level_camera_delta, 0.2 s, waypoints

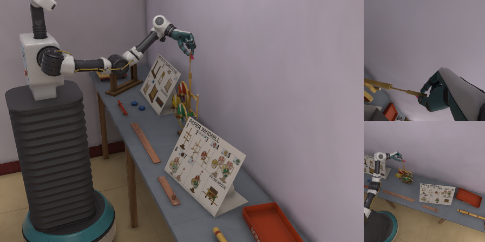R 46 654 1965, 30 60 -75, 94 -5 34, 0, tips 15 35 125, 16 56 126, 6 44 71, -10 41 63, -21 40 57. Base. Camera 1917, 0 47 88, 100 -1 0

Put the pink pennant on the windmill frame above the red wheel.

R500501500501501498500t500503499i500497499m500500500r500500500l501500500 B500500500
